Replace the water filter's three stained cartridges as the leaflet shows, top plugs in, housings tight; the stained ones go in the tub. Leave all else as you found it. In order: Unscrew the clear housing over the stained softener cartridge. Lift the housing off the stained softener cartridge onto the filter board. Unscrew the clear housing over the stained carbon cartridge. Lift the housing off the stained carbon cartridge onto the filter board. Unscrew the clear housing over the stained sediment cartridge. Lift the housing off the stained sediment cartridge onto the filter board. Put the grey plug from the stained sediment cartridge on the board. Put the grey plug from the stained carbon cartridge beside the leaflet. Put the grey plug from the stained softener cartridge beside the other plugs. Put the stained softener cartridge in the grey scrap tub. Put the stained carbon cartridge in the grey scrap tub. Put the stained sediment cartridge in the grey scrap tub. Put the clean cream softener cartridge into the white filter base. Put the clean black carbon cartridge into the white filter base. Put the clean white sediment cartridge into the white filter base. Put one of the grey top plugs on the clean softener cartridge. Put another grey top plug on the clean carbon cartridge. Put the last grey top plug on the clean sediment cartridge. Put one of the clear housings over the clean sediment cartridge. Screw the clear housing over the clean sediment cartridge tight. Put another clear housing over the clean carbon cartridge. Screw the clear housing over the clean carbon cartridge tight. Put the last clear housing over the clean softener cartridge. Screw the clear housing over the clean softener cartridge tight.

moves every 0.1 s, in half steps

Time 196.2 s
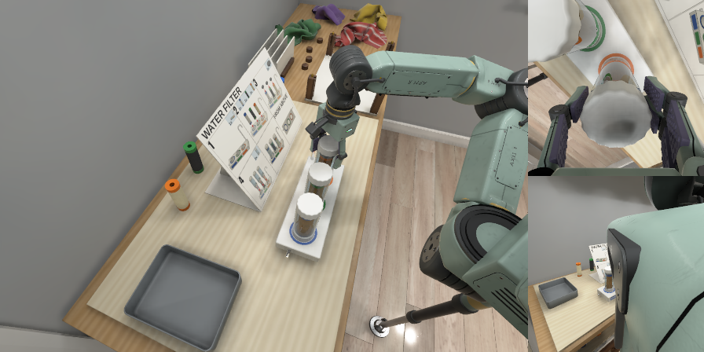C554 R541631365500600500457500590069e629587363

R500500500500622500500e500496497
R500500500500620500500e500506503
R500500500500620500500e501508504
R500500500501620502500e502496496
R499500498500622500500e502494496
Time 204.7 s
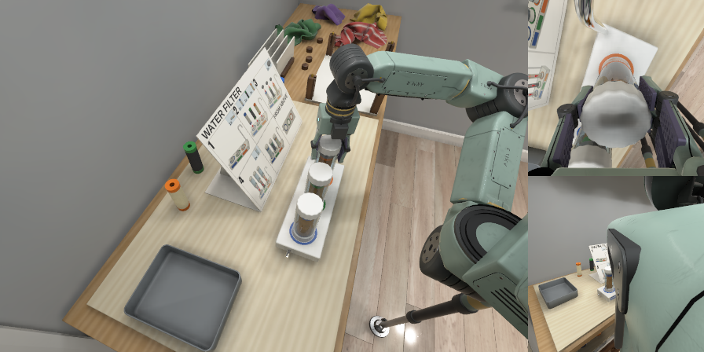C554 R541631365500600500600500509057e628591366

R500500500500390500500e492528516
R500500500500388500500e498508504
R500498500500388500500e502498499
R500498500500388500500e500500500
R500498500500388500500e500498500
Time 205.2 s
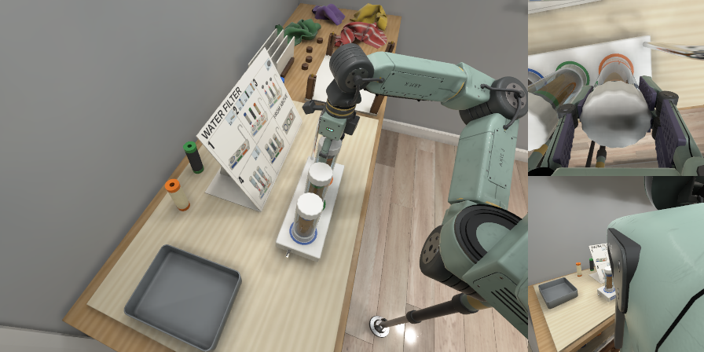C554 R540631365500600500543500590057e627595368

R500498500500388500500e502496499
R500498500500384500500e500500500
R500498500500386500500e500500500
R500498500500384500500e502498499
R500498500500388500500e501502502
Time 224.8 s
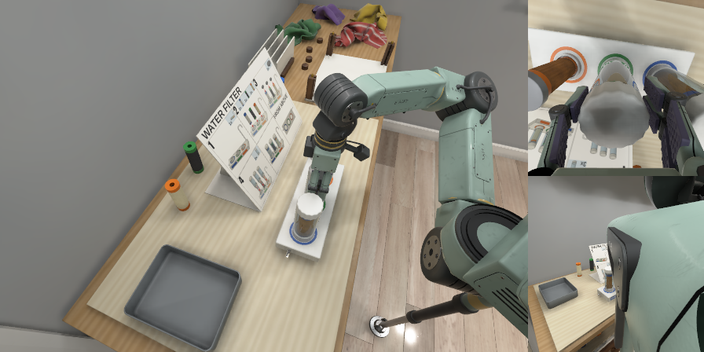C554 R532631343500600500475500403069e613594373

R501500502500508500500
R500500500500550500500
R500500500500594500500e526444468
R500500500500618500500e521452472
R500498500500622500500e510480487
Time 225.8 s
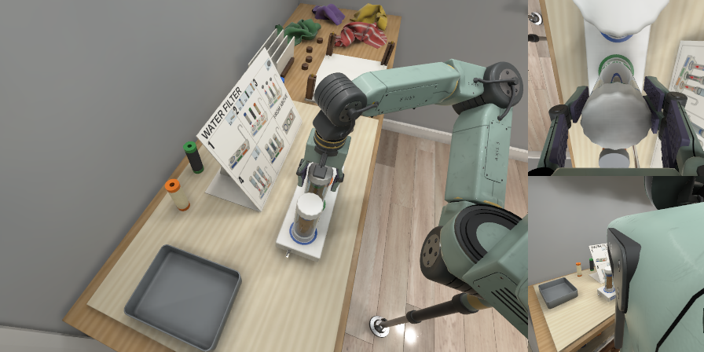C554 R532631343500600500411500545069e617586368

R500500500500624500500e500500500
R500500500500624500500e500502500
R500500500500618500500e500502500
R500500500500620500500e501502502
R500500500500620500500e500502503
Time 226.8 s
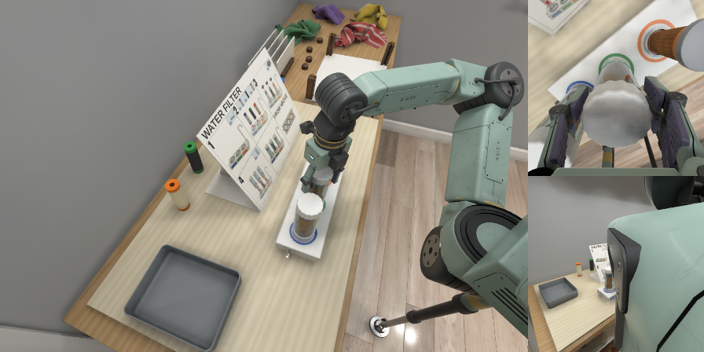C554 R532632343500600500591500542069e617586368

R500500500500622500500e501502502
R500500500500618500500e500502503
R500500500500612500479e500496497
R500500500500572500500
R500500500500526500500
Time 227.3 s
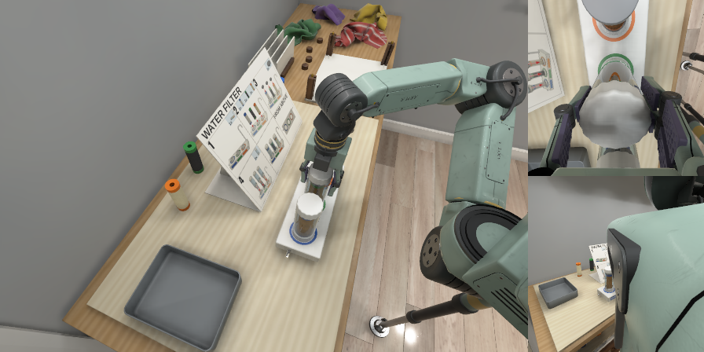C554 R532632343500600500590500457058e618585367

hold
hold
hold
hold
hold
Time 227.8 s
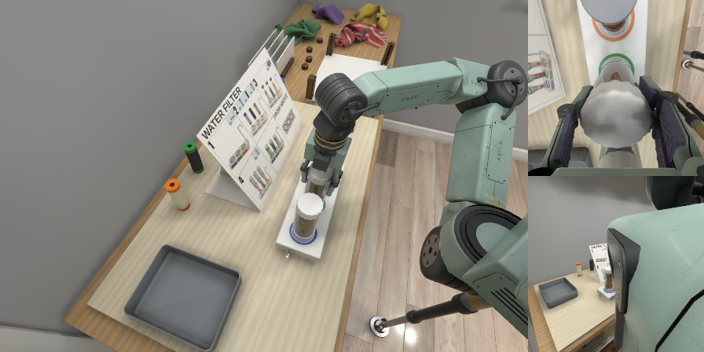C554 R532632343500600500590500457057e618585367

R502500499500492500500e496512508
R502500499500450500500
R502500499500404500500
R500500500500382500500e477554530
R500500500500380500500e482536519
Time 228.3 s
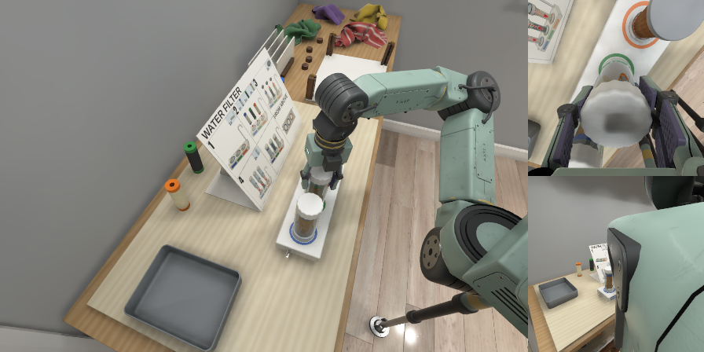C554 R532631343500600500597500524057e614594372

R500500500500380500500e493516508
R500500500500378500500e500500500
R500500500500380500500e502492496
R500500500500380500500e497500500
R500500500500380500500e496504501
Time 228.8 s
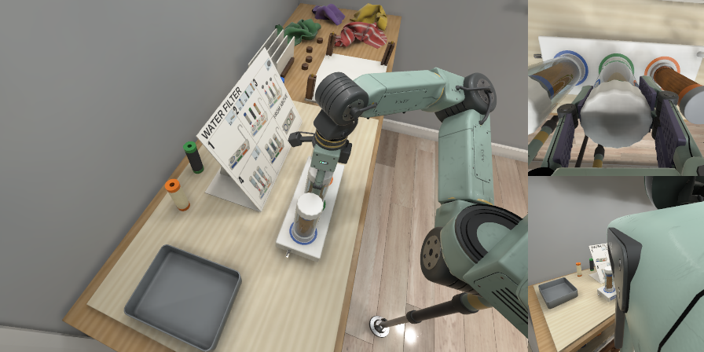C554 R532631343500600500522500598057e613595373

R499500498500378500500e497498500
R499500498500378500500e500492497
R499500498500380500500e500498500
R499498498501378502500e497500500
R499498498501380502500e499498498
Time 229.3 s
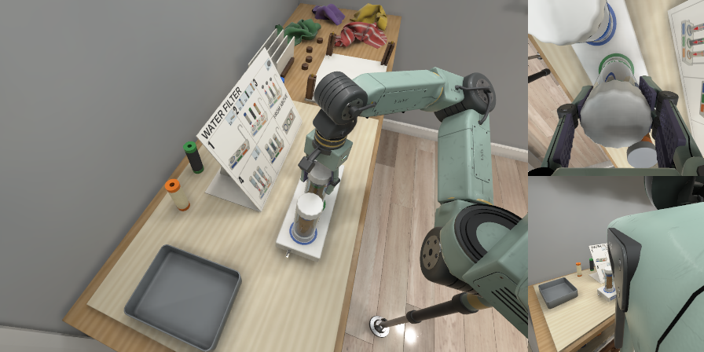C554 R532631343500600500422501562057e613595373

R499498498501378502500e500500500
R498498497501380502500e498500501
R499498496501378502500e502496499
R500498497500378500500e503494498
R500498497498380501500e498506501
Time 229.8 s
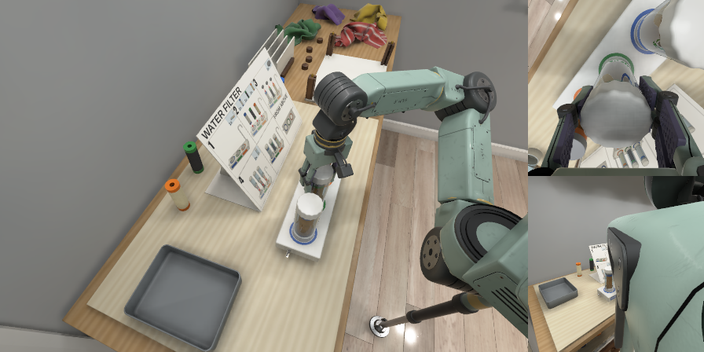C554 R532631343500600501409501458057e613595373

R500498497498380501500e497508502
R500498497500378500500e500500500
R500498497500384500500e498502501
R500498497500426500500e498504501
hold
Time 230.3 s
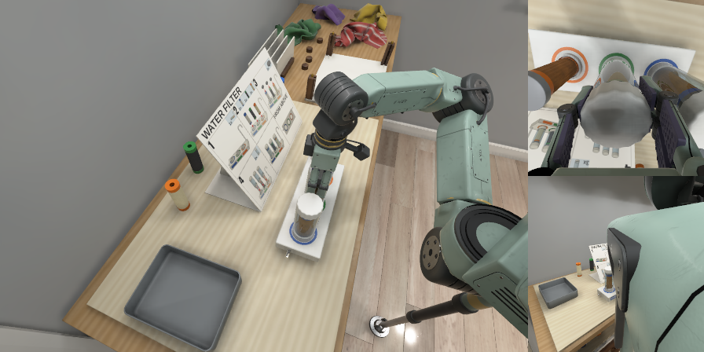C554 R532631343500600501475500403057e612596373

hold
hold
R500498497499500498512
hold
hold
R502500499
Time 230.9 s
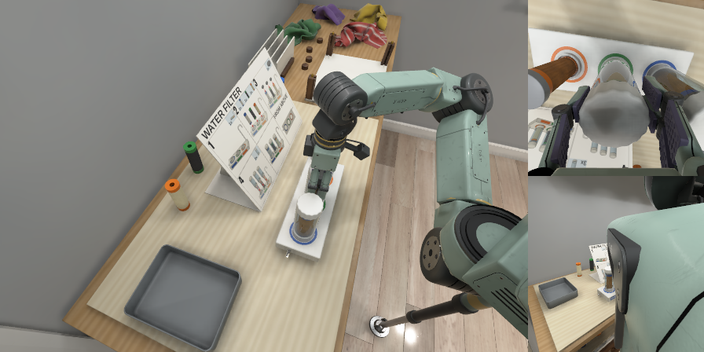C554 R532631343500600500475500403069e612596373

hold
hold
R500500500500526500500
R500500500500570500500
R501500502501600502500e529438466
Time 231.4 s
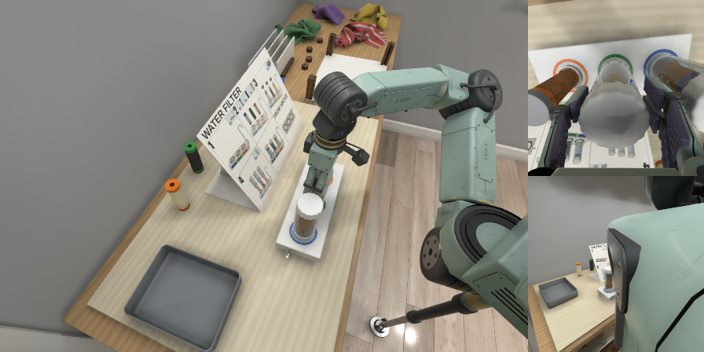C554 R532631343501600500445500417069e614592371

R501500502501612502500e522454473
R500500500498612501500e510480487
R498500501498612501500e504492495
R500500500500612500500e500500500
R502500499500614500500e498508504
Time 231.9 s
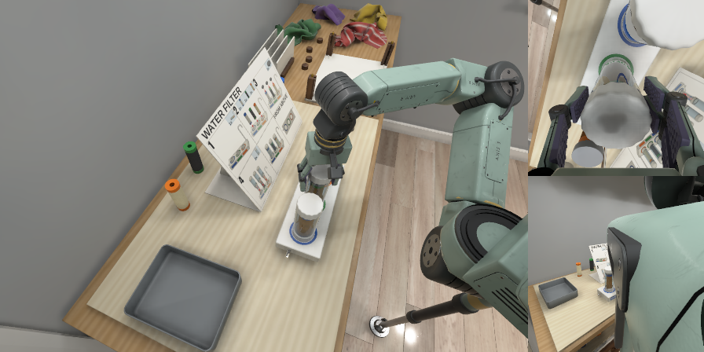C554 R532631343500600500400500506069e617586368

R500500500500612500500e498508504
R498500501500614500500e501502502
R500500500500614500500e503494498
R500500500500614500500e503496498
R500500500500612500500e500500500
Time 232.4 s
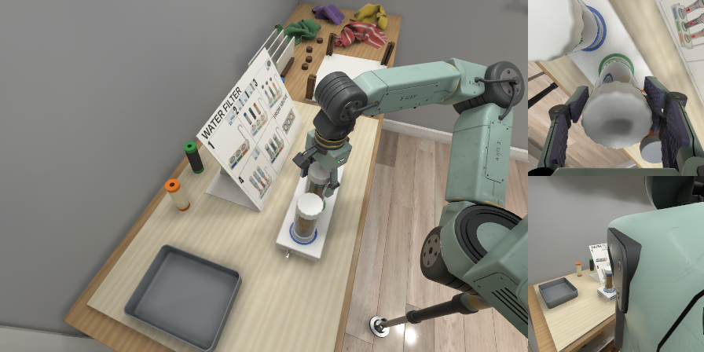C554 R532631343500600500455500589069e617586368

R500500500500612500500e499510506
R500500500500614500500e501506504
R500502500500612500500e503496498
R500500500500614500500e503496498
R500500500500614500500e501502502
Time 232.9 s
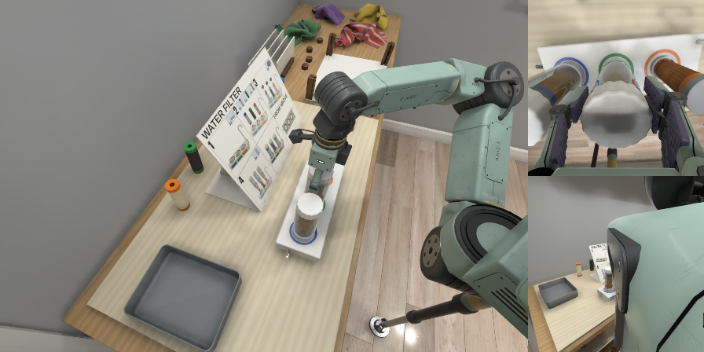C554 R532631343500600500554500584069e617586368

R500500500501614502500e502500499
R500500500500614500500e500504503
R500500500500612500500e498502501
R499500498500614500500e500500500
R500500500500588500479e504492495
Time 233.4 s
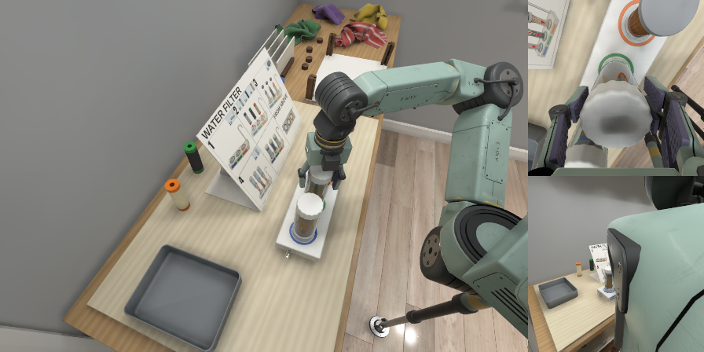C554 R532631343500600500600500498069e617586368

R500500500500544500500
hold
hold
hold
R500500500500500500500
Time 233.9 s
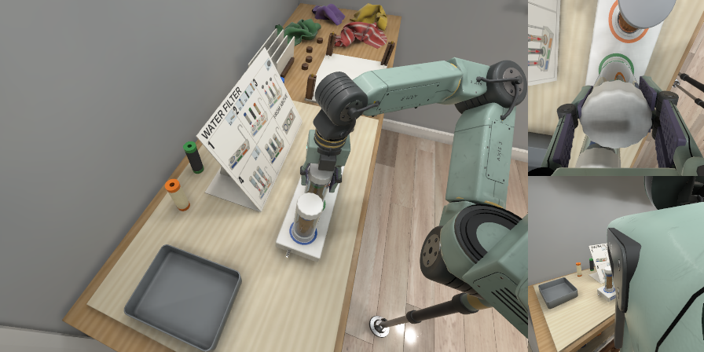C554 R532631343500600500599500486057e617585367

hold
hold
R500500500500474500500
R500500500500430500500
R500498500500398500500
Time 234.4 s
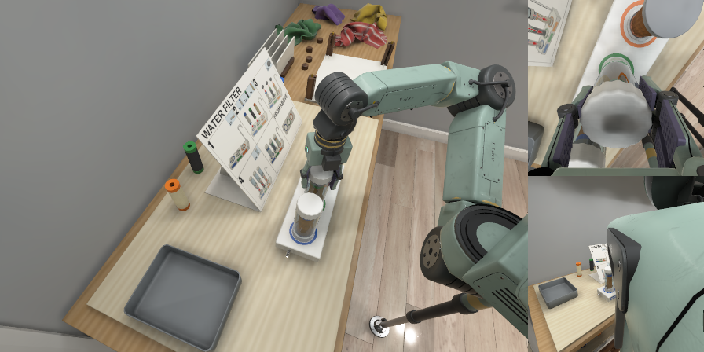C554 R532631343500600500598500519057e616589369

R500498500500388500500e481544524
R500498500500388500500e491522512
R500498500500388500500e494510505
R500498500500386500500e498502501
R500498500500388500500e500494497
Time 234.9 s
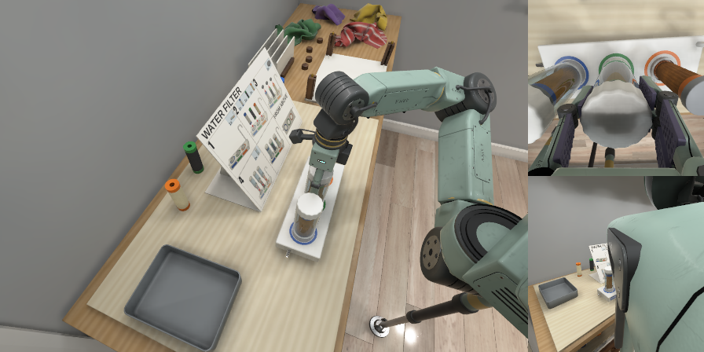C554 R532631343500600500533500594057e613595373

R500498500500386500500e499496498
R499498498500386500500e496502501
R499496498500386500500e496500501
R499496498500386500500e499496498
R499496498500388500500e497498500
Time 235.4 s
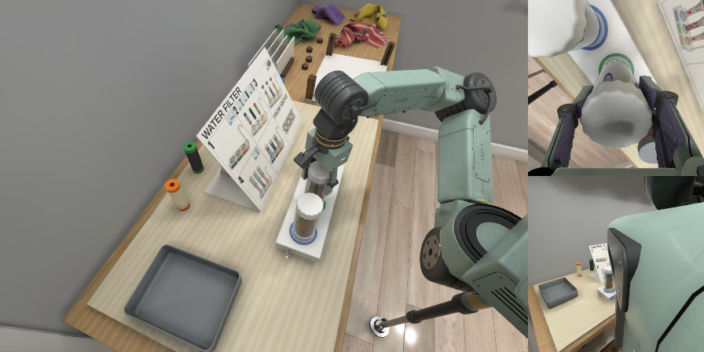C554 R532631343500600500435500576057e613595373

R499496498500386500500e497502502
R499496498500386500500e497500502
R499496498500386500500e499494498
R499496496500386500500e499496498
R499496496500386500500e498502501
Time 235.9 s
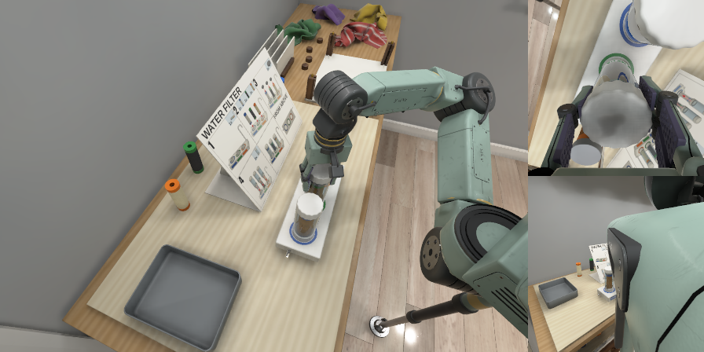C554 R532631343501600500402501482057e613595373

R500494497500386500500e498502501
R500494497500386500500e502496499
R500494497500388500500e506488495
R500494497500388500500e498500501
R500494497500412500500e495506504
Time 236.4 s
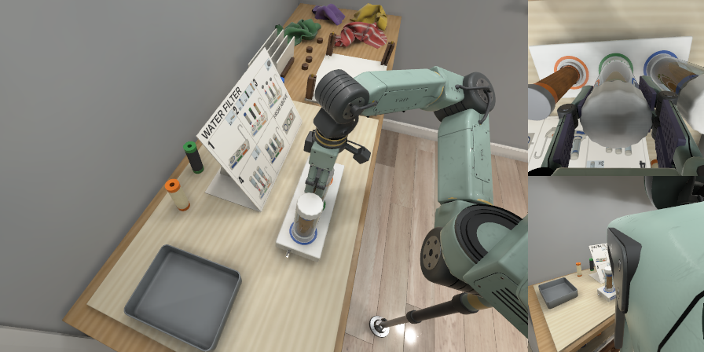C554 R532630343500600500465500406057e613595373

R500500500500458500500
R500500500500490500500
hold
R500500500
R500488500
R500464500
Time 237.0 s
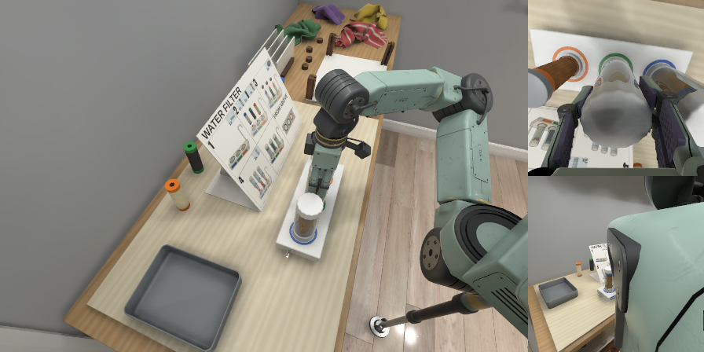C554 R532629343500600500475500403057e612595373

R500438500e493466488
R500416500e491456484
R500408500e487454482
R500408500e484454482
R501414502499502498500e486456481
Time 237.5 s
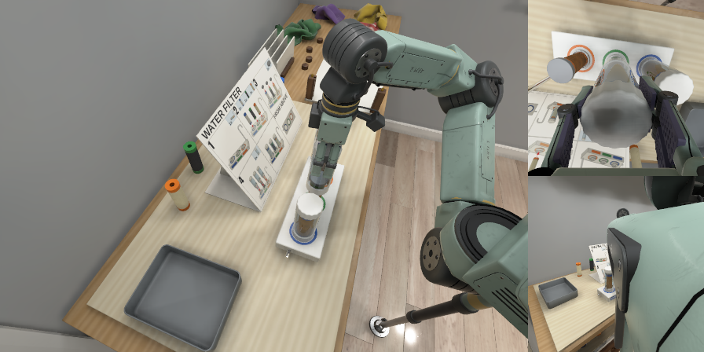C554 R532608343500600500475500403057e609585369

R505426504500508500500e492460479
R517442520502522499500e518464474
R540456543500542500500e551466464
R558472564500562500500e576474461
R569486576500576500500e583482458
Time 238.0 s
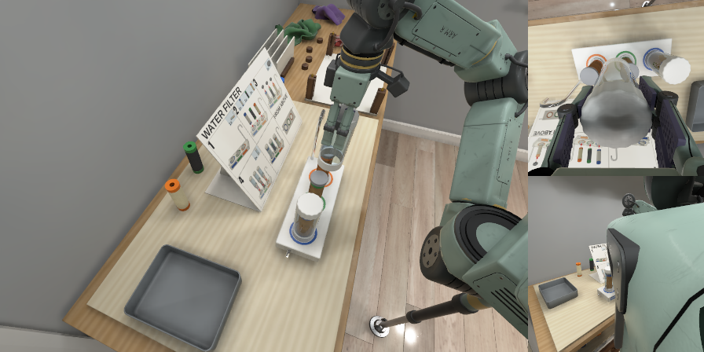C554 R539593351500600500447500415057e618576361

R569500578502584499500e578488457
R565510576502588499500e563502470
R559518573500592500500e551514482
R552526569500590500500e542524493
R546534565502590499500e536524495
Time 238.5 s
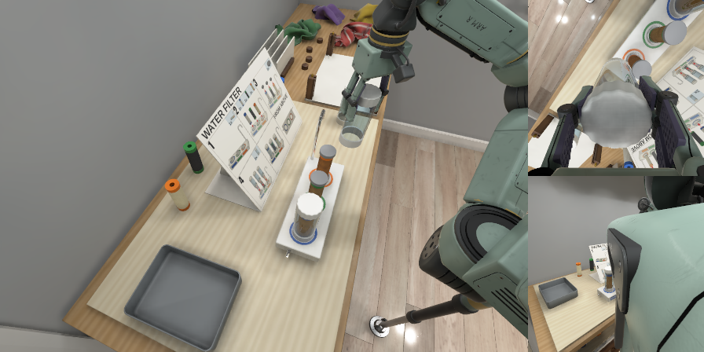C554 R556597371500600499402500480057e634578355

R544540562502592499500e534522495
R539544558500588500500e531522494
R538546557500588500500e528524497
R537548560500592500500e526518491
R537546560502590499500e523514490
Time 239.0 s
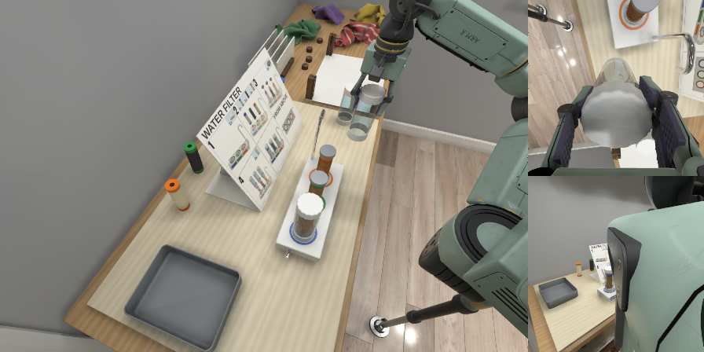C554 R567609387500600499420501560057e642583353

R539548558502590499500e521512492
R538550561503590500500e520512493
R541554564501590502500e518518497
R544558569500592500500e514526505
R543562570502588499500e510528507
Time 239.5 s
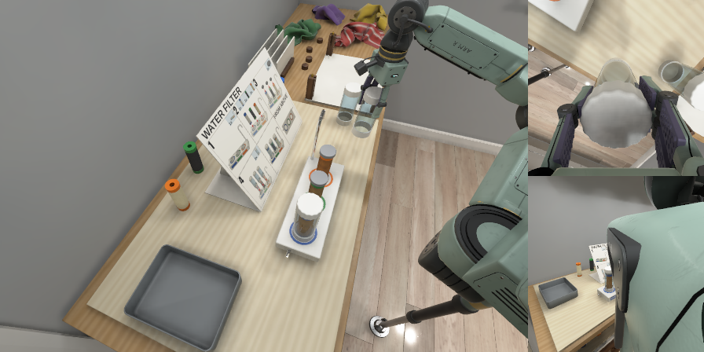C554 R578623404500600499491501600057e647588353

R542568569502580499500
R536570558502566499500
R524562539503548500500
R510548520503528500500
R502532506
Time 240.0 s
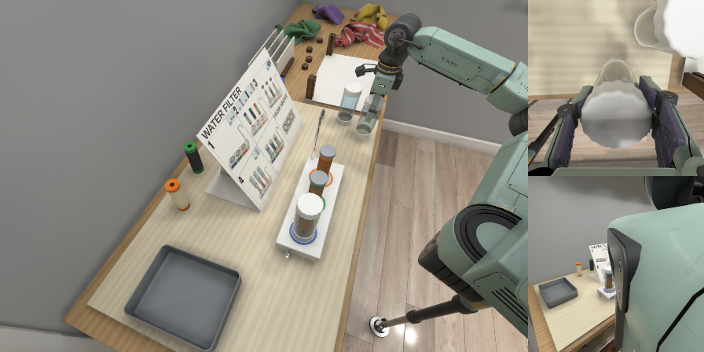C554 R585640417500600500543500590057e648594354

R500518500500502500500
R500506500
hold
hold
R500502500500500500515
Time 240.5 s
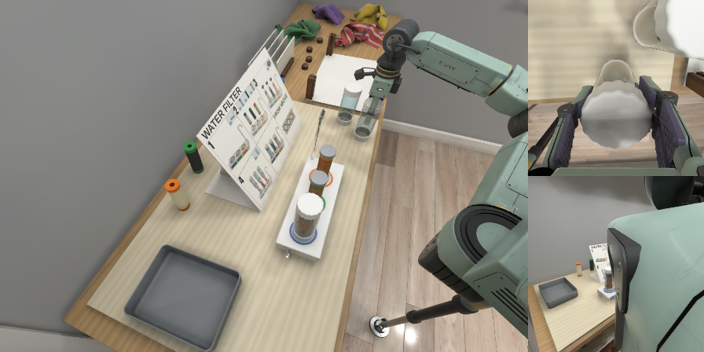C554 R586642417500600500544500590057e649595354

hold
hold
hold
hold
hold
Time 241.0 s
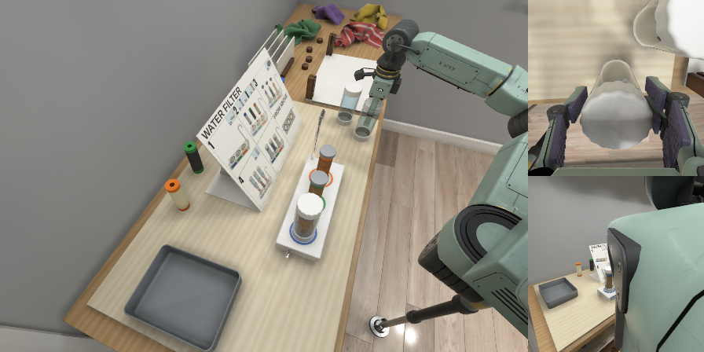C554 R586642417500600500544500590072e649595354

R500486500
R500462500
R499434498
R499416498
R493412490500502500500
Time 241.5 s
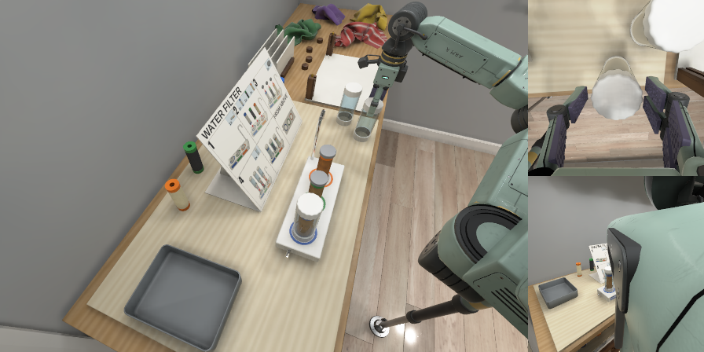C554 R585630417500600500544500590072e646590354

R482426476500510500500e484476499
R468446454500518500500e493490500
R453464430499522498500e498488494
R444478415499528498500e498490494
R439484408500532500500e497498500
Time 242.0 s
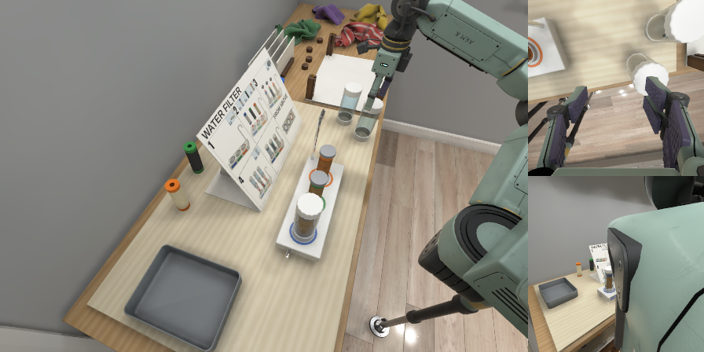C554 R576616402500600500559500581072e644585352

R440488410498536501500e494496502
R439492408498538501500e489492506
R439494408498540501500e484496512
R438494407498542501500e478494514
R439494408498542501500e471492514
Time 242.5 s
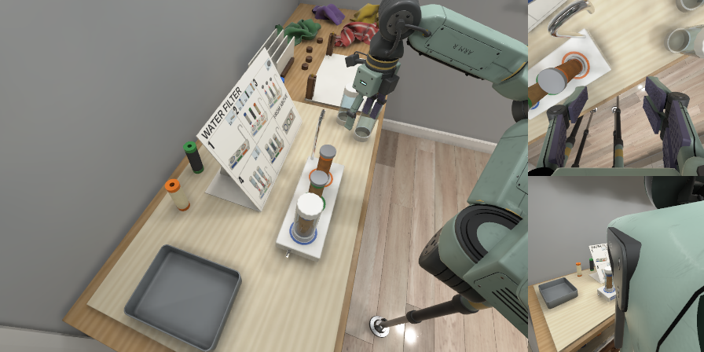C554 R560613379500600501583499556072e641583354

R438494407498542501500e465484514
R439494408497542502500e462470503
R438492407497542502500e454474512
R438492407498542501500e440494530
R439492411498538501500e430500537
